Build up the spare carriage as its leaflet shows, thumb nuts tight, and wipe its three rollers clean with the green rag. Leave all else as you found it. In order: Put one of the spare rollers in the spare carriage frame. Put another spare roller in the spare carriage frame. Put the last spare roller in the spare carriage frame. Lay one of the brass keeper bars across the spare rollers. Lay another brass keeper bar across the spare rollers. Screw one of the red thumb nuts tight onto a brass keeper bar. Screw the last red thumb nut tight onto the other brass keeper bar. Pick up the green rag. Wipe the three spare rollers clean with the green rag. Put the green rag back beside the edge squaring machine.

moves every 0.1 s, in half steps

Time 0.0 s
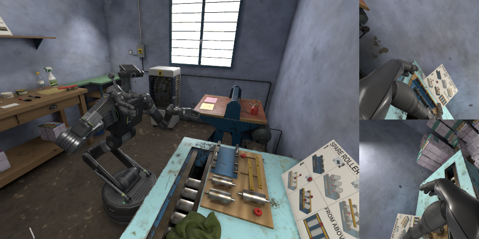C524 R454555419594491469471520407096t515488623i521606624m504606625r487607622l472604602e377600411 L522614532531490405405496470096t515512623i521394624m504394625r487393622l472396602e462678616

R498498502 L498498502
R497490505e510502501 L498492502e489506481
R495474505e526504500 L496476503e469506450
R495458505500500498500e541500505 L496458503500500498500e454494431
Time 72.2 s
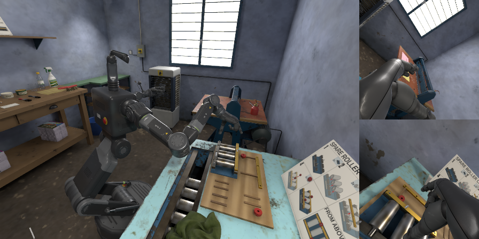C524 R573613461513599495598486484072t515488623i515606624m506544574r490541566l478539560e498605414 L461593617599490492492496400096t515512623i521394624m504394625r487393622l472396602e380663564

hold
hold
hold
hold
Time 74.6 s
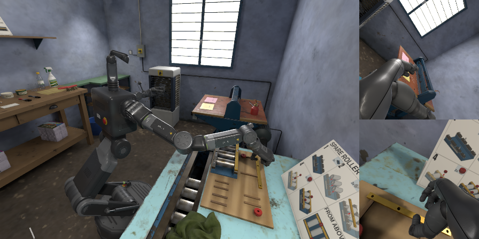C524 R609639428509597524594500467018t517522606i517567607m507543574r490540566l479539559e504607423 L461594618599490492492496400096t515512623i521394624m504394625r487393622l472396602e380663565

Rt500503500i500500501
Rt500504499i501494499m500500498r500501498l500501499
Rt500501500i500499500m500500499r500501500l500501500
Ri500501500
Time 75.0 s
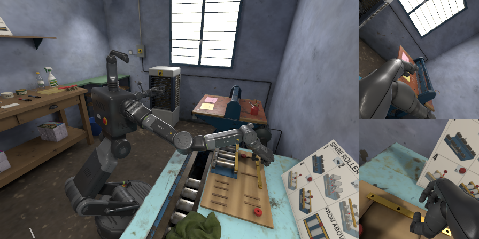C524 R609639428509597524594500467012t517527606i518564607m506543573r490540565l479539559e504607423 L461594618599490492492496400096t515512623i521394624m504394625r487393622l472396602e380663565

Rm500500501r500500501l500500501
hold
R498500502
R498512502
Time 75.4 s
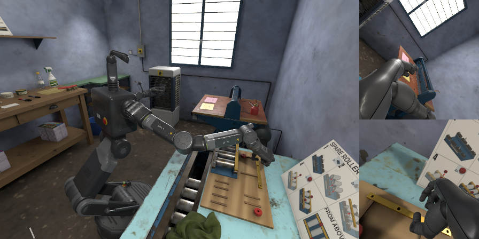C524 R609639428509597524594500467014t517526606i518567608m506543574r490540566l479539560e504607423 L461594618599490492492496400096t515512623i521394624m504394625r487393622l472396602e380663565

R498526502
R498536500
R498538500
R498536500
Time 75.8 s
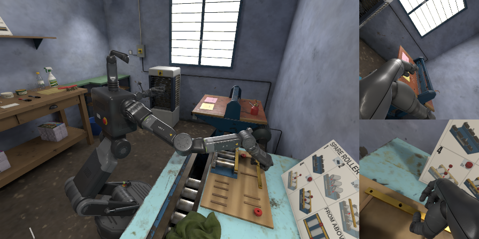C524 R609647428508597524594500467014t517526606i518567608m506543574r490540566l479539560e504610423 L461594618599490492492496400096t515512623i521394624m504394625r487393622l472396602e380663565

R498532502
R498528502
R498526502
R498524500
